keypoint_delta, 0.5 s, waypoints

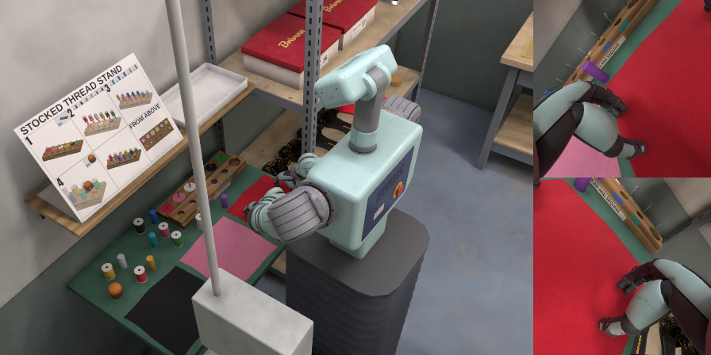R 36 1528 1456, 0 100 0, -81 0 58, 48, tips 13 9 104, 18 69 105, 3 70 105. L -69 1527 1309, 0 100 0, 82 0 -58, 47, tips 12 -9 105, 18 -69 105, 4 -69 105. Base. Camera 1544, -2 71 71, 100 2 0

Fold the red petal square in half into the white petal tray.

R499504500497500503504500498t500500500i500500500m500499500 L499505499t500500500i500501500m500500500 B500500500
